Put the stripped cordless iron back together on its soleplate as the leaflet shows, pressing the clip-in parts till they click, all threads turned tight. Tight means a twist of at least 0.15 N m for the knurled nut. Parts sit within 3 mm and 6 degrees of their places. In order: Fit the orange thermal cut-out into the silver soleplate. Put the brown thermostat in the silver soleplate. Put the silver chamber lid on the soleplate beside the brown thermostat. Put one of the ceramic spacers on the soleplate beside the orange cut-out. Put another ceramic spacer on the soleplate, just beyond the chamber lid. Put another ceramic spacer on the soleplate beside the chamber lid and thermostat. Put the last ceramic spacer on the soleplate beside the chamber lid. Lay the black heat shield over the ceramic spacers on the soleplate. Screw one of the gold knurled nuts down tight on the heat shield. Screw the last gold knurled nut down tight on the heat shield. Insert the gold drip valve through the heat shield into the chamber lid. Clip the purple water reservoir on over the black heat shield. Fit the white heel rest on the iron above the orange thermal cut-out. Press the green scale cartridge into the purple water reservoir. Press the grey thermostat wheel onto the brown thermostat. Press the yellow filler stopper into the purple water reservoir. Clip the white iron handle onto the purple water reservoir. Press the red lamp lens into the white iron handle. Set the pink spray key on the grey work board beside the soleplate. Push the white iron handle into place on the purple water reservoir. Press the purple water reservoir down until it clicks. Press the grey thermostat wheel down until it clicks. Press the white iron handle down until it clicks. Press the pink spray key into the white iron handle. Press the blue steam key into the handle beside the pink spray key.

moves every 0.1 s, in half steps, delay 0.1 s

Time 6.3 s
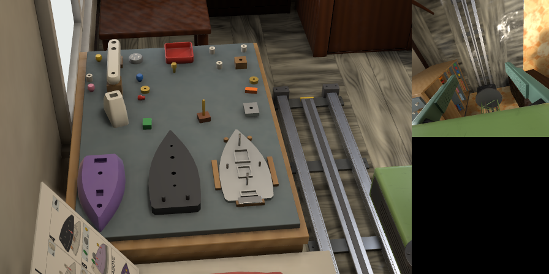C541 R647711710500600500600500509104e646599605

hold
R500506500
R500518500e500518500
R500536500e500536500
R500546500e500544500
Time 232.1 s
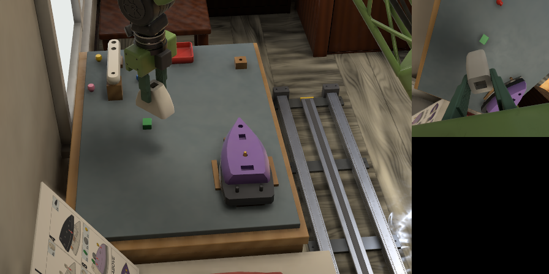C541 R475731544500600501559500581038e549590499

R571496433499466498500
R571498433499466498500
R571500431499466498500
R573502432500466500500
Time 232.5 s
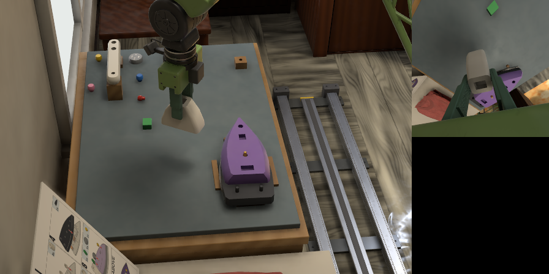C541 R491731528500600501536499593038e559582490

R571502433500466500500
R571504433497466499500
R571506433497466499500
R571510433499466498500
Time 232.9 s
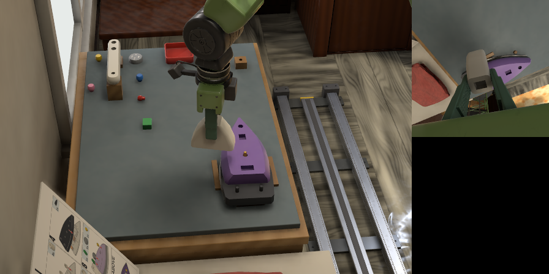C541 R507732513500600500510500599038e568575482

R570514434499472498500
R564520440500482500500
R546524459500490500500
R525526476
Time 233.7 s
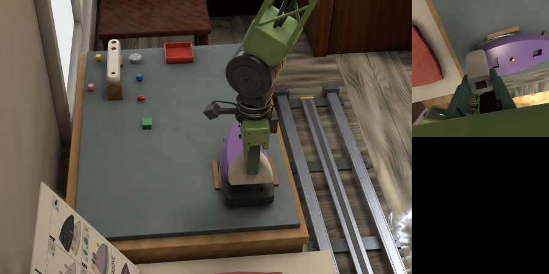C541 R522740499500600500494500600038e570573477

hold
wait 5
R500502500
R500506500
R497510499
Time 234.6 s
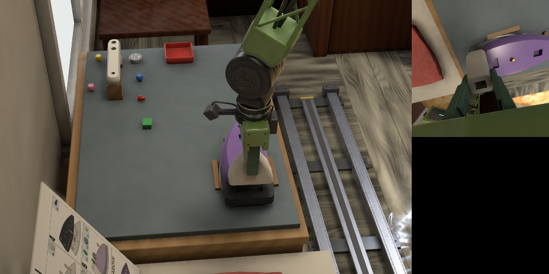C541 R522741499500600500494500600038e569574477

R497510499498498501500
R500510500
R500510500
R500512500
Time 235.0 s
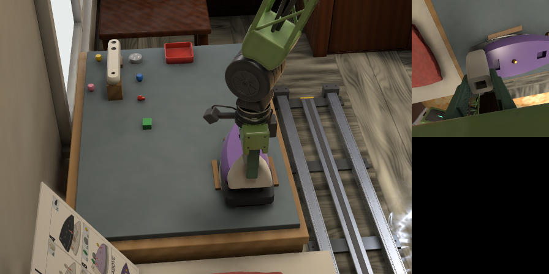C541 R522743499500600500493500600038e567575478

R500512500
R500510500
R500510500
R500512500
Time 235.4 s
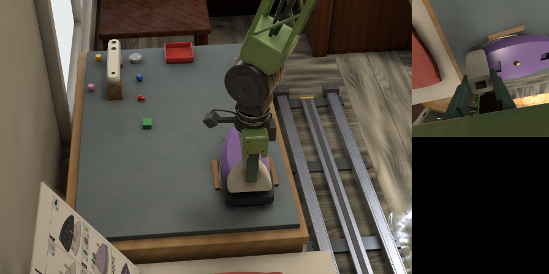C541 R522746499500600500493500600038e564576480

R500512500
R502510499
R500510500
R500510500
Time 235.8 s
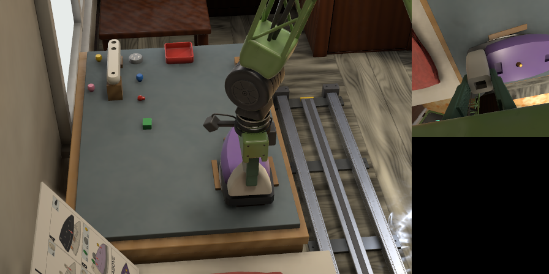C541 R522748499500600500493500600038e562578481

R500510500
hold
hold
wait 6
R500500500500500500510
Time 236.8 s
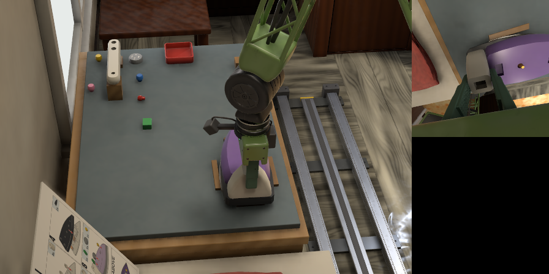C541 R522749499500600500493500600038e561578481

hold
hold
hold
R499488498
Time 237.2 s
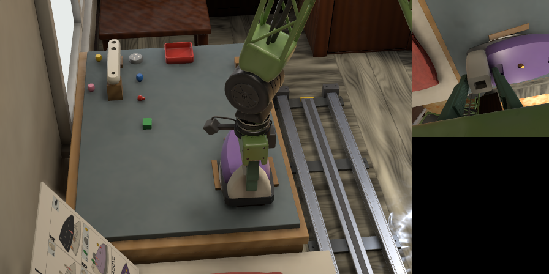C541 R522749499500600500493500600048e561578481

R499462498
R489446511500508500500
R469444535499522498500
R453458548500536496500
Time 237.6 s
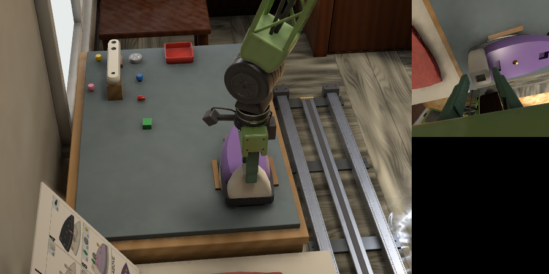C541 R520741501500600500498500600048e568574479

R455474547499548494500
R460488543499554494500
R463496540502556495500
R464496537504556494487
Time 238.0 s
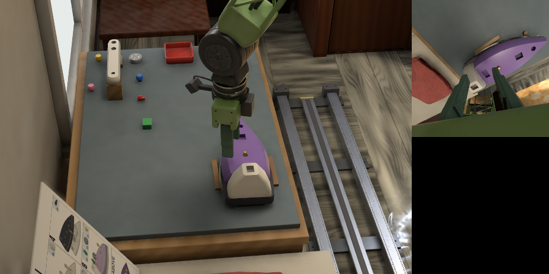C541 R510735511504600498535500594048e565577483

R464496537504556494500
R464498539504556494500
R464498539504556494500
R466498538504554494500
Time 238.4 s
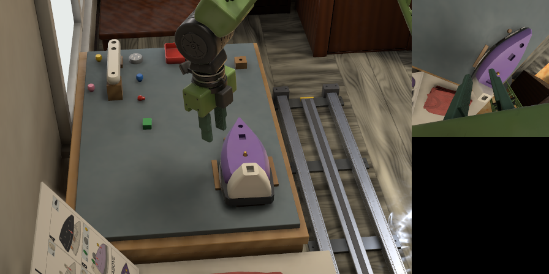C541 R502734520509600498571495570035e559581488

R465500536506554493500
R464500537508556492500
R464500537508556492500
R464500539508554494500
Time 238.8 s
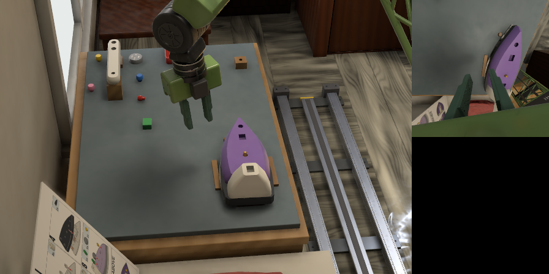C541 R494734528514599498593488533035e553586493

R466500538510554493500
R465502536510554493500
R464504537510554493500
R466504538512554493500
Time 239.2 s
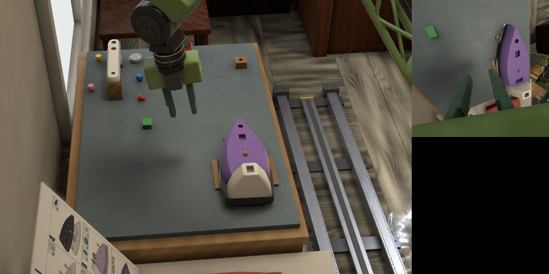C541 R487734537518598498598482491035e546592497

R466506538512554493500
R465506536513554495500
R465508536515554494500
R467510536515554494500
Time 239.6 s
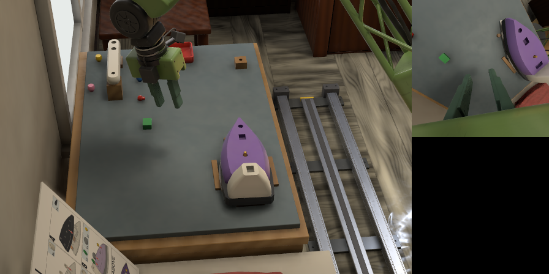C541 R479735545523597499584480450035e539598502

R467514536515554494500
R469516535517554493500
R469520535517554495500
R470524532517552495500
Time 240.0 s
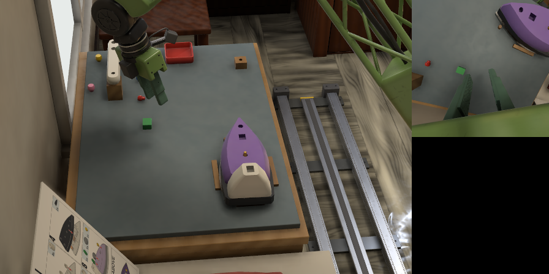C541 R472739553528596500555484418035e531607508

R472528531517552495500
R473540529519552494500
R477554527519548494500
R479560522516538496500
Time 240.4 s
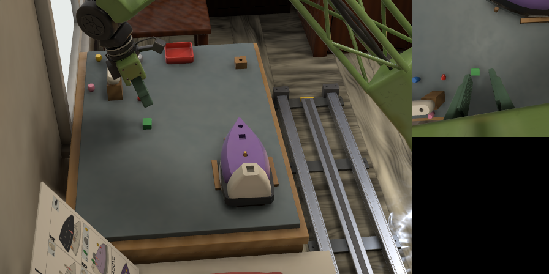C541 R466746560532595501518495402035e523617513

R488552512507522497500
R495536504502508499500
R500522500503502501500
R502512499
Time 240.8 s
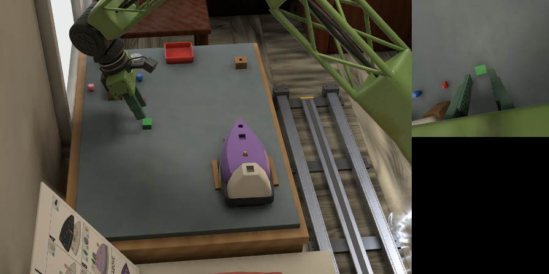C541 R464756562534594501503500400035e519624516

R500504500500500500500
hold
hold
hold
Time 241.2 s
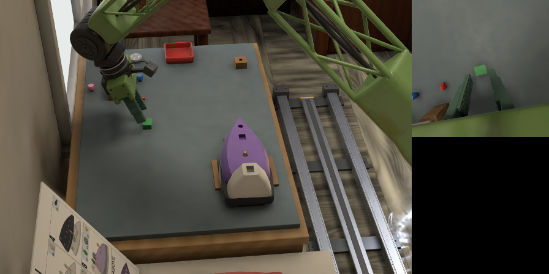C541 R464758562534594501503500400035e518624516

hold
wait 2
R499514498
R497530499500498500500
R497534499
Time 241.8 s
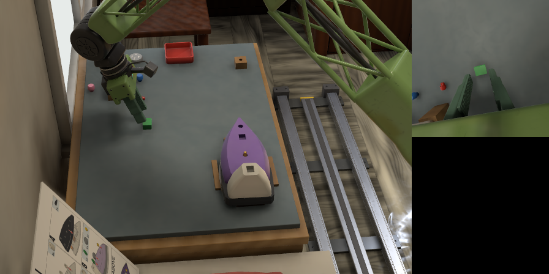C541 R464760562534594501503500400035e517626516

R500528500
R500516500
hold
hold
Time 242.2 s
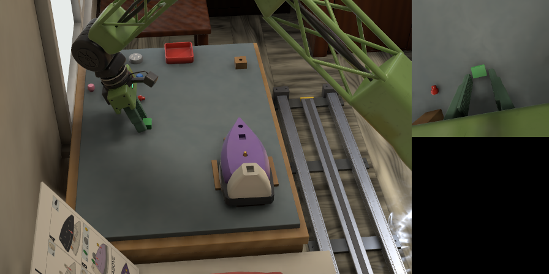C541 R463765562534594501504500400035e516628517

R500500500500500500481
R500500500
hold
hold
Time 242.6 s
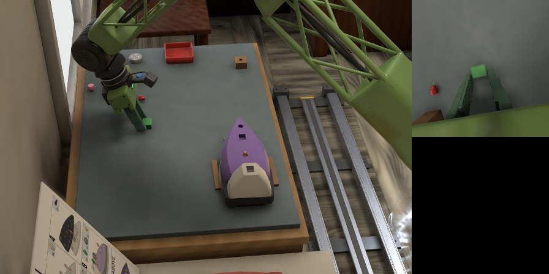C541 R463764562534594501504500400026e516628517

hold
hold
hold
hold
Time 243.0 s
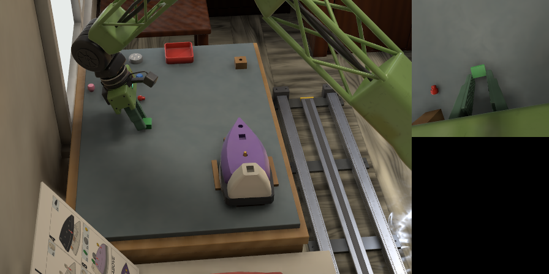C541 R463764562534594501504500400025e516628517

R501474497496498502500
R504446494492494501500
R515426485480484504500
R523424473466474508500
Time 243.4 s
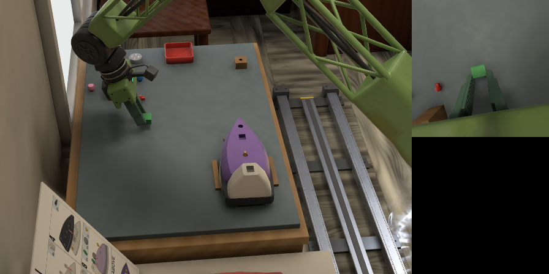C541 R464757561533594498508495400025e521622516

R535432464459470511500
R539448459455468512500
R544462455454468515500
R549468451455468517500
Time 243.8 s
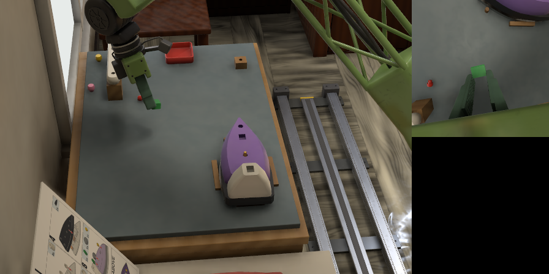C541 R472743553528593477532468411025e531612517

R552476448456468519500
R554482447457468521500
R554484449458470524500
R554486449457472527500
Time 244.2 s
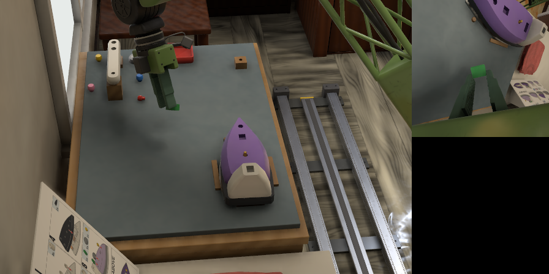C541 R483738541522586454558450436025e539606519

R556492448458472529500
R554494449459472531500
R554492449461474532500
R555494451462476533500
